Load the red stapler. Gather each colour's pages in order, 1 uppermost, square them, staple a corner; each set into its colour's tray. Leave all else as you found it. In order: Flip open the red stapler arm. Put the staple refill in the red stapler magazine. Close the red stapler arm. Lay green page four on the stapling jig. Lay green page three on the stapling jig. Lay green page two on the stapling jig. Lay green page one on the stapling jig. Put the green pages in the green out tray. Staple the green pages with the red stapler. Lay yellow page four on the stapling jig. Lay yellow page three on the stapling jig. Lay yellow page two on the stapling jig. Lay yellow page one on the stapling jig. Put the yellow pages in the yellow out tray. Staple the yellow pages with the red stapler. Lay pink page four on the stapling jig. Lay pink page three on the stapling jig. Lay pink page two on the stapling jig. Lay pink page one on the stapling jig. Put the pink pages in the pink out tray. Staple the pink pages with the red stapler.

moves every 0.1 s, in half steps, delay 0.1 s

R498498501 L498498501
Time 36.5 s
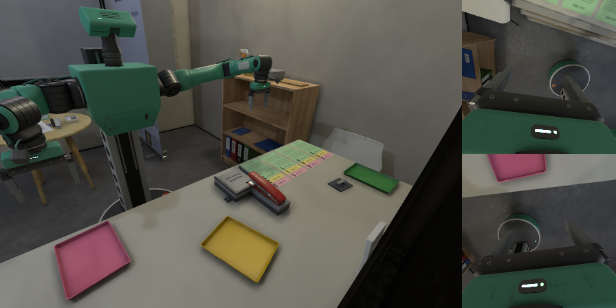C529 R380598366500600500427500432110e288558370 L542582521499600501427500431110e501544603

R498494501 L498494501
R498484501e502486499 L498484501e501484497
R498472501e502474499 L498470501e501470497
R498458501e503466498 L497458502e502462496
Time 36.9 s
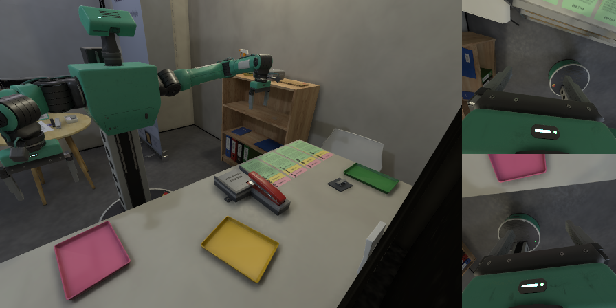C529 R380596365500600500427500432110e288557369 L542579521499600501428500431110e501543603

R497452502e503460498 L497450502e502456496
R498452501e502456499 L498452501e502454496
R498456501e502458499 L498456501e502454496
R498458501e502458499 L498458501e501454497
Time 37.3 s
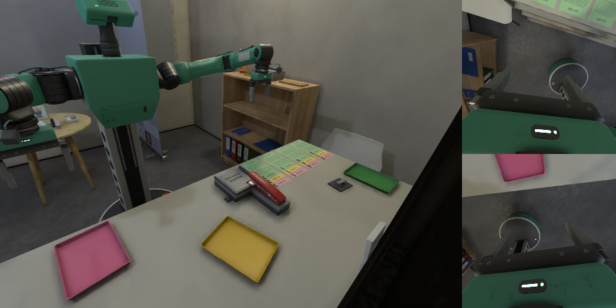C529 R380586366500600500427500432110e288548369 L542569521499600501427500431110e501534603

R498464501e502462499 L498462501e501460497
R498466501e502468499 L497464502e501464497
R498466501e503470498 L497464502e501464497
R498468501e502470499 L498468501e502466496
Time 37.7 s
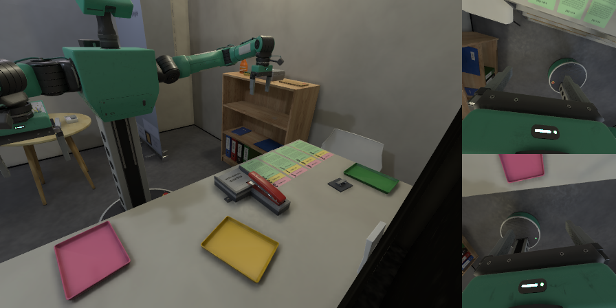C529 R380578366500600500427500432110e288539369 L542561521499600501428500431110e501526603

R498466501e502466499 L497466499e502464496
R498466501e502466499 L498466501e502462496
R498460501e502464499 L498460501e502460496
R497460502e502462499 L497460502e501460497
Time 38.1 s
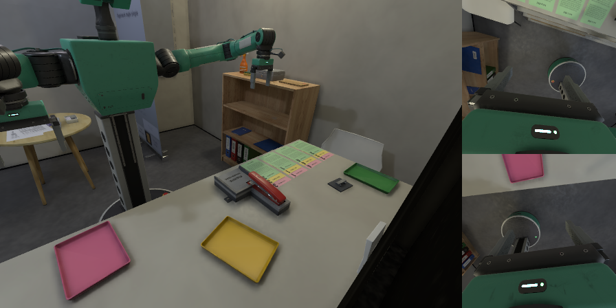C529 R380569365500600500427500432110e288530369 L542552521499600501427500431110e501516603

R498468501e502466499 L497466502e501464497
R498482501e502474499 L498480501e502472499
Le502484499
L498500501
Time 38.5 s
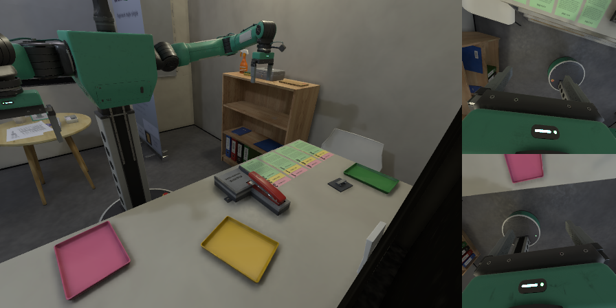C529 R380565366500600500427500432110e288524370 L542548521499600501427500431110e501510603

hold
hold
hold
B501502499
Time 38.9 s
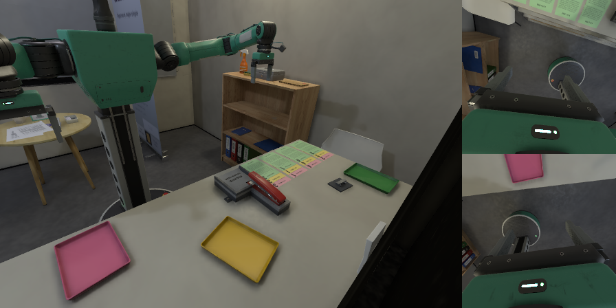C529 R380565366500600500427500432110e288524370 L542548521499600501427500431110e501511603

B503508496
B507518491
B512529486
B516538482
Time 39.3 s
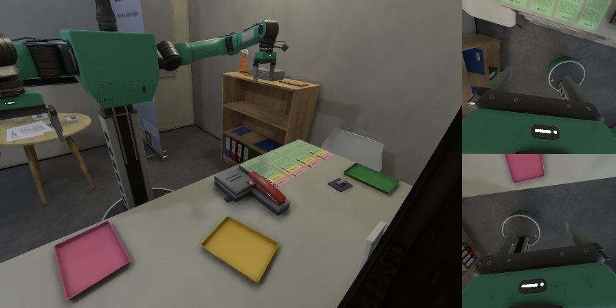C529 R381565367501600500425501434110e290524372 L546547519500600501426501433110e506511602

B520545478
B523551475
B524555472
B525558471
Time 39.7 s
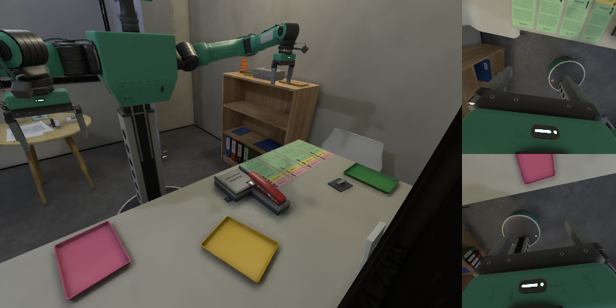C529 R395565374500600500420500440110e304524388 L572548513499600501421500439110e540511598

B526560470
B526559471
B525556472
B523552474
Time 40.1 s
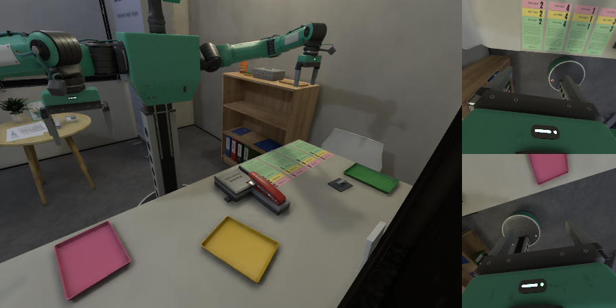C529 R408565381500600500416500446110e316524399 L595548504499600501416500445110e566511593

B520547476
B517540480
B513531485
B509522489
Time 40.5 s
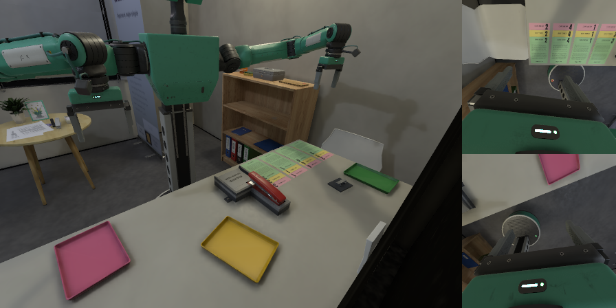C529 R419565385500600500412500452110e329524411 L614548495499600501413500451110e592511585

B505512494
hold
hold
hold
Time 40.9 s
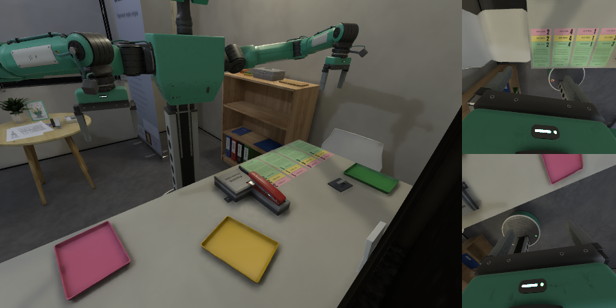C529 R421565386500600500411500454110e333524414 L618548493499600501412500453110e600511583

hold
hold
hold
hold
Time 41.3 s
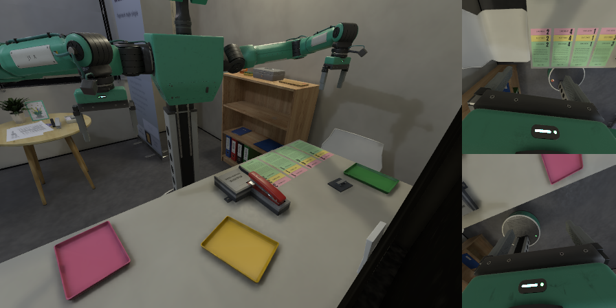C529 R421565386500600500411500454110e333524414 L618548493499600501412500453110e600511583

hold
R519502510495504499460 L480506486500498500460
R549506518488508495460 L463516464500498500460e508488470
R584512530480512493460 L441530437500498500460
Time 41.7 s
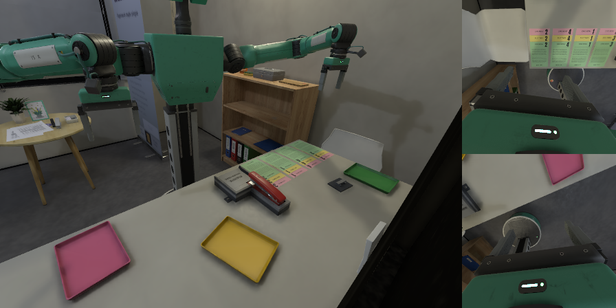C529 R424565387501600497410500456096e334524413 L615549491500600501412500452096e600510582

R609518541472514491460 L423540418500496500465
R617524548468512488460 L414544411500494500500
R618530552465508488460 L408544408498494501500
R617534555465504488473e625514449 L407544406497494499500
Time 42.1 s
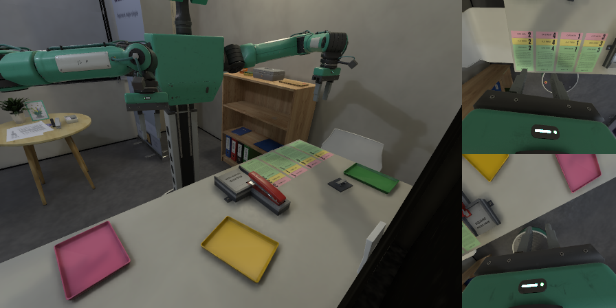C529 R448570395506597475406497465017e350526403 L599559473500600502414501449050e603504568

R614536557466498485500 L410544408497494499500
R614540557465492483500 L408544408498496501500
R612546558465486483500 L407542406498496501500
R611552556467480482500e632544493 L407544406498494501500e483484374
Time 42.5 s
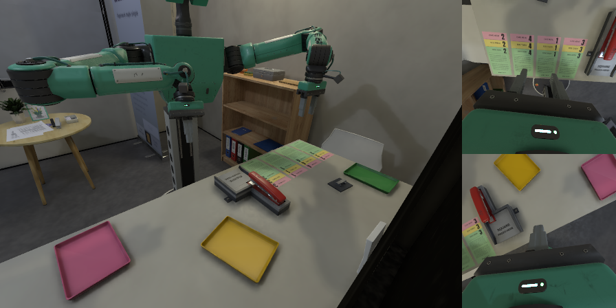C529 R474579407517585451407497463000e379531393 L579569452500600501416501446050e603499544

R610554555467476479500e620544505 L408544405498494501500e473490368
R610556550468470477500e602548513 L407544406497494499500e465502370
R605558539470468476500e581550516 L409544407497494499500e458514374
R592550512477474481500e555538515 L409542407497494499500e448516378
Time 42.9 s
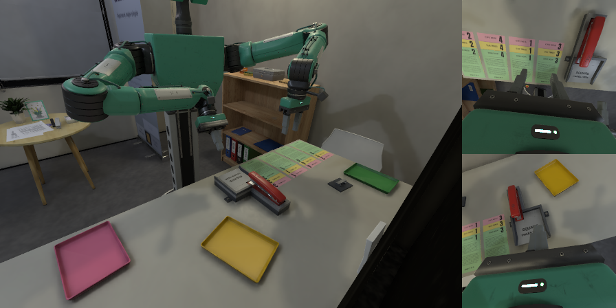C529 R500591418540567437416499446000e406541393 L559580432500600501419501442050e597497516

R573540486486482487500e529524511 L409542407497494499500e441522382
R549528472e512512505 L409542407e434530386
R527516471e501504502 L414540411498496501500e430532397
R510506481 L432532430498494501500
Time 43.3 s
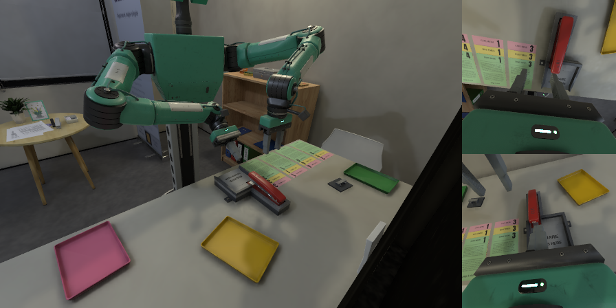C529 R515599415551557436422500438000e415547396 L539590411500600501421501439050e584502491

R500500493 L455520454
L481506479
hold
hold
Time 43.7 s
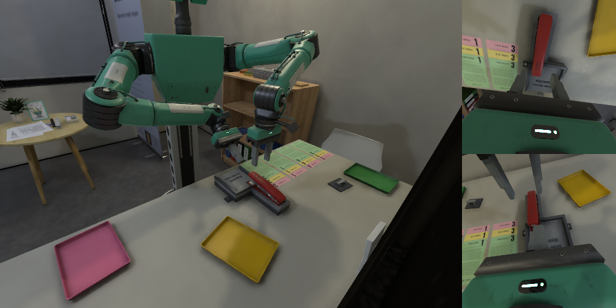C529 R515600413551557436422500437000e415547396 L531594403500600500422500437050e575506479

L500498500
hold
hold
hold
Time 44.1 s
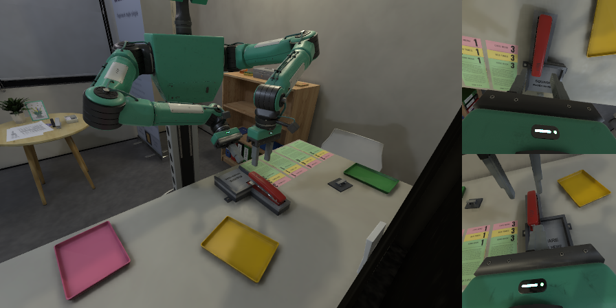C529 R515600413551558436422500438000e415547396 L531594402500600500422500437050e574506479

hold
hold
L499498503
R498498504 L499496505
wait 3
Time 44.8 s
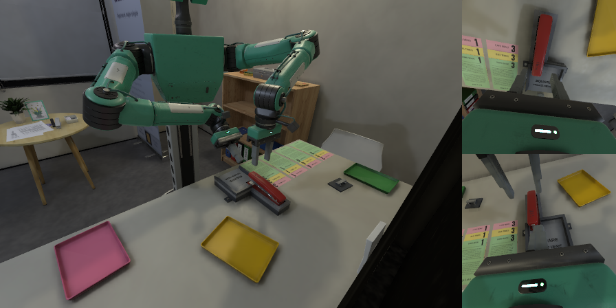C529 R515600413551558436422500438000e415547396 L531594403500600500422500437050e575506479

R495522487 L496510505
R492546474 L492526509
R504556467e493520504 L488546516
R521552467e508518507 L488556519499498498500
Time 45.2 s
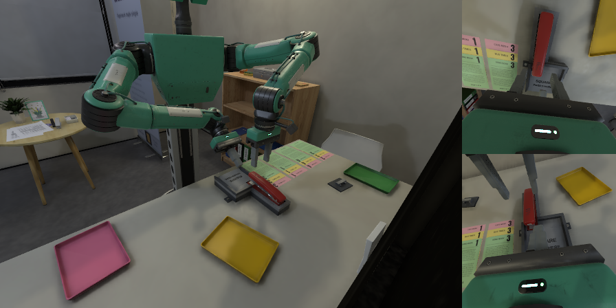C529 R514605410551558436422500438000e412550396 L531597404500600500422500437050e575508479

R526540473e514518508 L491560517
R523528480e513512506 L494556510
R521514488 L497542506
R518506494 L498526504500500500478
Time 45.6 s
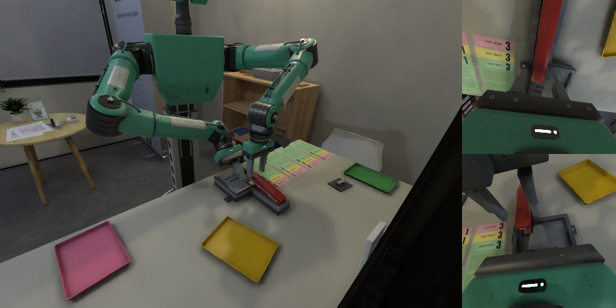C529 R519615404551558436422500438000e415553397 L529610406500600500423500437050e574514477

R511506498 L498512504
R504506502
R499502503
hold
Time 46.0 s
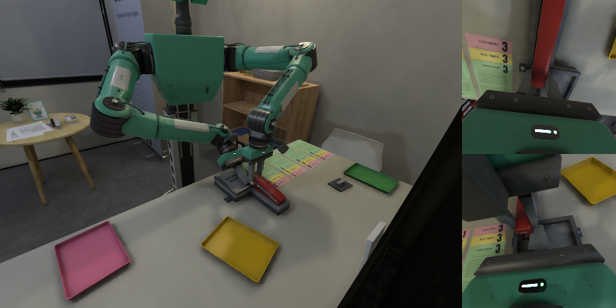C529 R522617403551558436422500438000e417555398 L528614407500600500423500437030e574516477

hold
L502488499
L504478495
L508470491e496488498
L511462487499500498500e495478499
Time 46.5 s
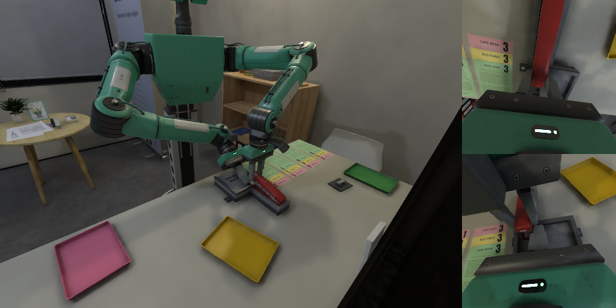C529 R522616403551557436422500438000e417555398 L529612406500600500423500437031e574516477

L518456478494500494500
L523456473490500490500
R500500500 L532456463486500487500
R498498501 L538458457483500487500
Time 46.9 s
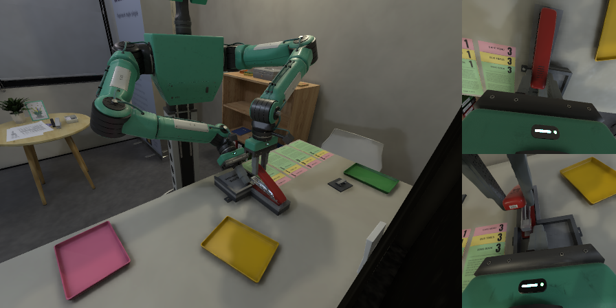C529 R522617403551557436422500438000e417555398 L532602402504600496422501437031e574508478

R493492508 L542466453480500486500
R486482515 L543476450482500485500e490486494
R476468526 L543484450482500485500e487492489
R467460535 L543492450482500485500e487498489
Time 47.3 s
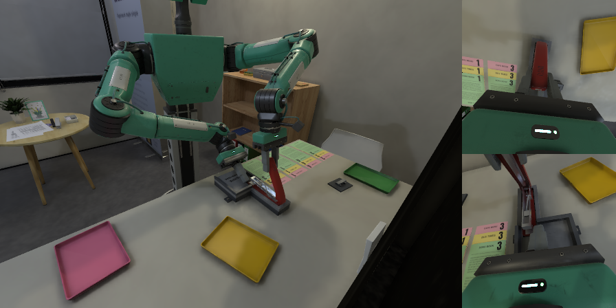C529 R520615405551558436422500438000e416554398 L540595393513598485422500437031e573505478

R471466530 L543502450482500485500
R481478520 L543508450482500485500
R491488512 L538516457486500487500
L530522464491500492500
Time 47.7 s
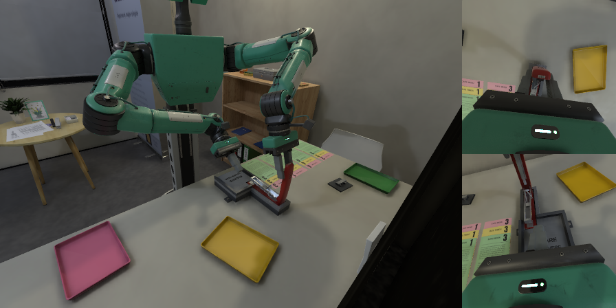C529 R515608411551558436422500437000e413552396 L549594381523593472423500437031e570505476

L517516481494500494500
L505508497
L498504504500500500500
hold
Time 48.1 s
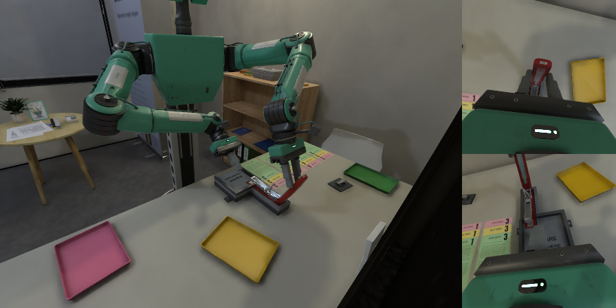C529 R514608411551558436422500438000e413552396 L554597376528590467423501437031e569508474

L498502504500500500527
hold
hold
hold
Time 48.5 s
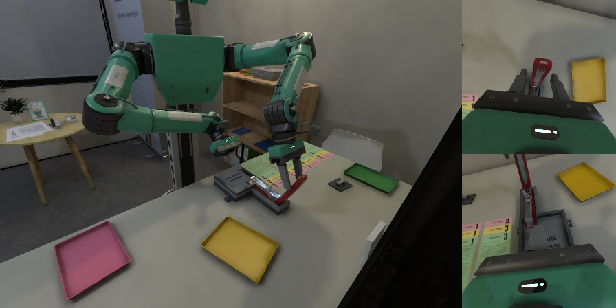C529 R514608411551558436422500438000e413552396 L554597376528590467423501437058e569508474

R498496504 L497496506
R491484512e502488496 L490492515501500502500e500490500
R484466521e500482496 L480484525502500503500
R472448532502504499500e497480495 L466478538513500511500
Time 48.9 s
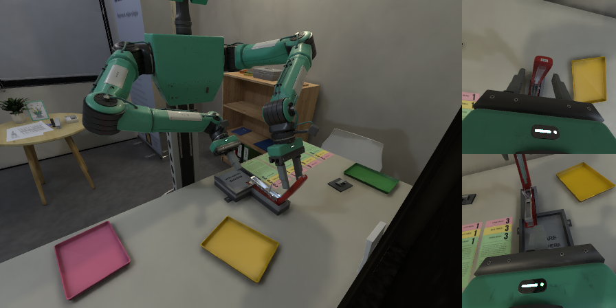C529 R514607412551558436422500438000e413551396 L553597377527591468423500437058e569507474

R460438535504510500500e492482493 L460480551525500520500
R450444517513522499500e482486492 L465482555533496529500
R443458493524534498500e468492493 L480488558538490534482
R438468476533544497500 L513492566530474529500
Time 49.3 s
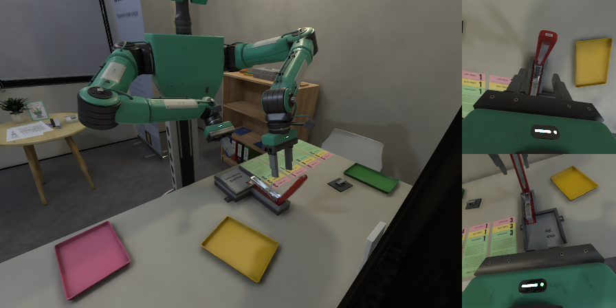C529 R505595418546561435417504444000e411547395 L545593387514598483423500436058e572505477

R435476468537550497500 L549494578518456520500
R434478469537552497500 L581494585508442509500
R434476469536552498500e446502499 L601500580502436503500e557490576
R435476468537552497500e446498499 L614512561500432500500e545498562
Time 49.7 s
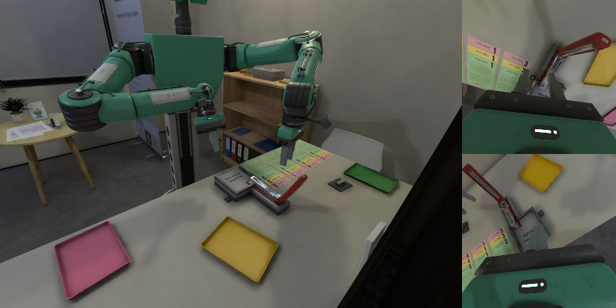C529 R491589412526577441404517480000e400549394 L555591403500600500446500416040e582506488

R435478468537552497500e445500501 L621522541500432500500e532510548
R434480469537552497500e442484499 L625530529500432500500
R436478470537550497500e442468499 L626530522500432500500
R437474471537550497500e439478503 L627530524500432500500
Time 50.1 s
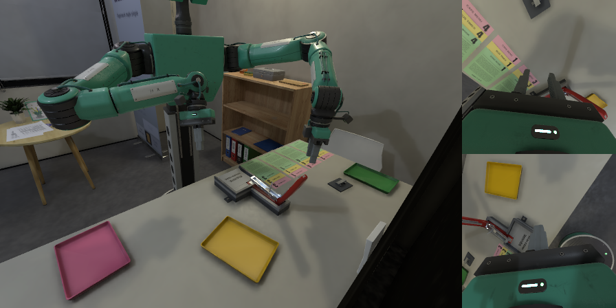C529 R477584405508591459405519524000e387547394 L581596413500600500496500400040e591507500

R438474473536552498500e441486506 L624532523500434500500
R439476475536550498500e437472506 L613534520499442498500
R445476476533546497500e442470508 L590534515499454498500e506556499
R457480481526536497500 L555538512499470498500e504558495
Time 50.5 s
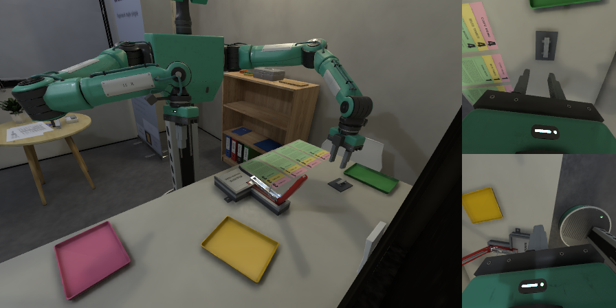C529 R464579399500599485422510562000e373541395 L609604417500600500544500410040e594513503

R472486488518524499500 L523542508500486500500
R485494495509512499500 L505532501
L500520500
R498498504500500500500 L497510502
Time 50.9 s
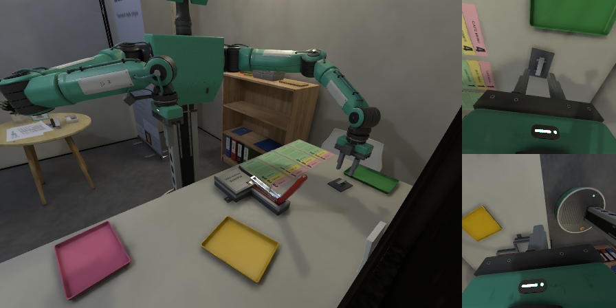C529 R457576395500600500437500578000e366540397 L617613418500600500557500418040e595523503

hold
hold
L498498501
hold
hold
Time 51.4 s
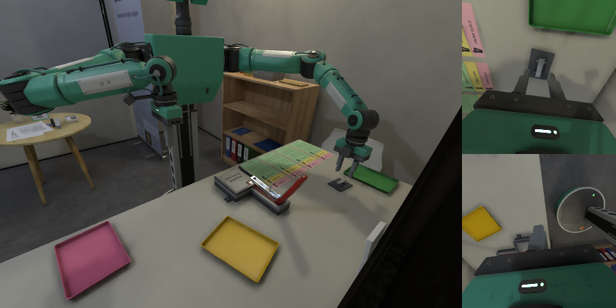C529 R457576396500600500437500578000e366540397 L617614419500600500556500417040e595523503

hold
hold
hold
L497496502
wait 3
L500520500500506500486
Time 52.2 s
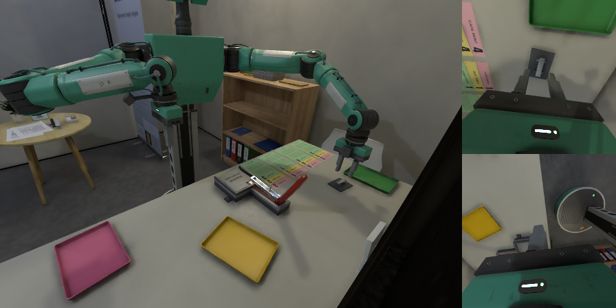C529 R457576396500600500437500578000e366540397 L617614418500600500556500417040e595523503

L502540499500510500500
L500540500500508500500
L499528503
L499516503499500498500
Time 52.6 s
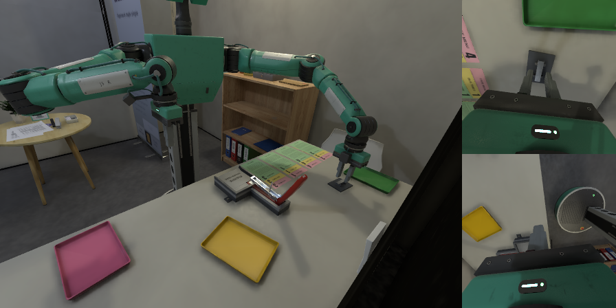C529 R457576396500600500437500578000e366540397 L617621418500600500552500415026e594528501

L498510501
hold
hold
L499498503500500500474
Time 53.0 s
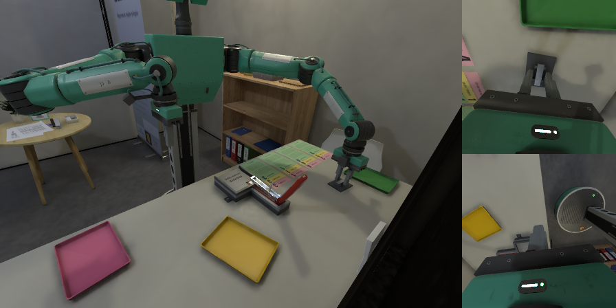C529 R457576396500600500437500578000e366540397 L617624418500600500552500415026e593530501

hold
hold
hold
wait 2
L497486502
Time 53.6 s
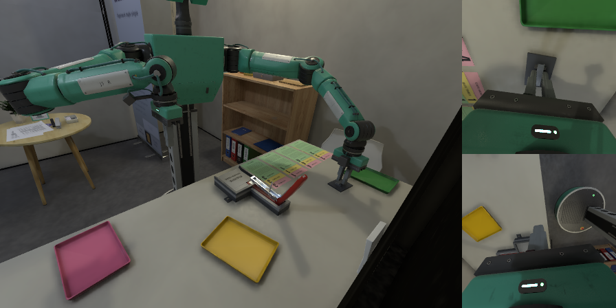C529 R457576396500600500437500578000e366540397 L617624418500600500552500415012e593530501

L497472502e498484492
L492450502500504500500
L479432503500508500500
L444438507501522502500
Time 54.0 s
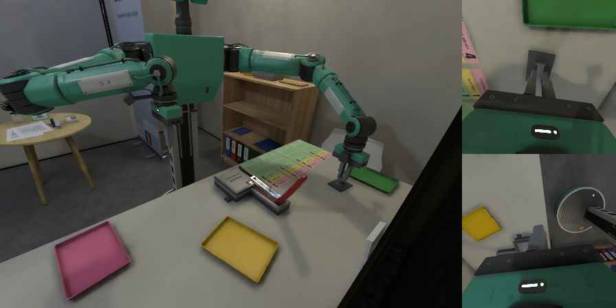C529 R457576396500600500437500578000e366539397 L616616418500600500550500413012e595523503

L409452506502540503500
L384468507502552503500e499470503
L368478507500556504500e495472496
L359484507501560506500e491484484
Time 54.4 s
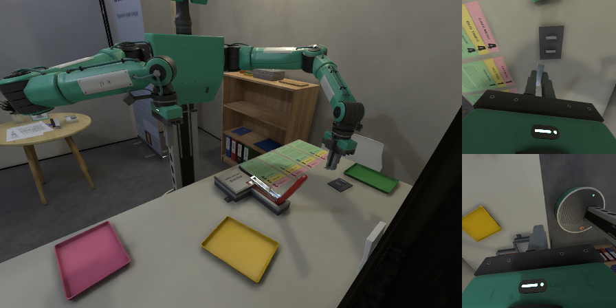C529 R457576396500600500437500578000e366539397 L599607419499600501526501403012e596517506

L361486506503560505500e487492477
L362484505500560504500e483488471
L363484503500560504500e477490460
L372486486503560505500e466502441
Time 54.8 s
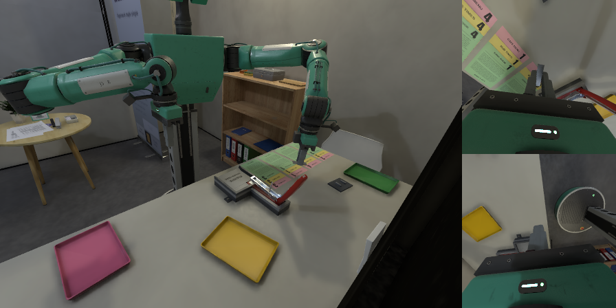C529 R457576396500600500437500578000e366539397 L568604421496600502480502402012e594512503

L378490464503560505500e453506426
L391494443500558504500e438512413
L404500429500554504500
L432512438500540504500
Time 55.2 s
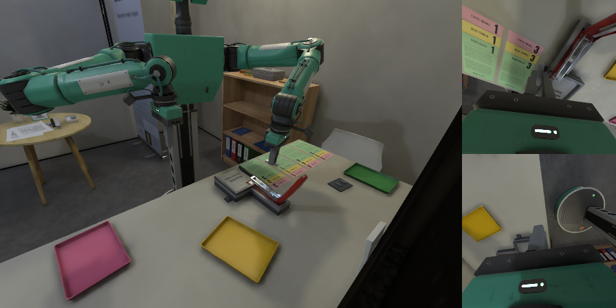C529 R457576396500600500437500578000e366540397 L539602411495600507434501425012e580514483

L462524457499526503500
L490526478498512501500
L505522493
hold
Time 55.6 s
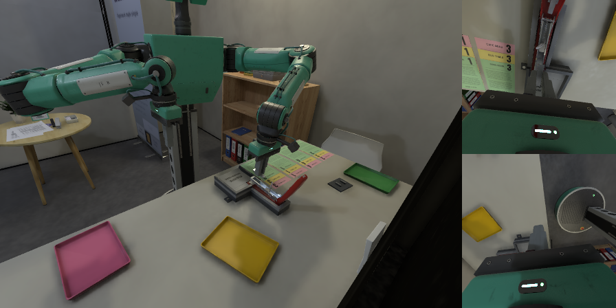C529 R457576395500600500437500578000e366540397 L531607402494600508422501437012e574519477

L504502502
hold
hold
hold
hold
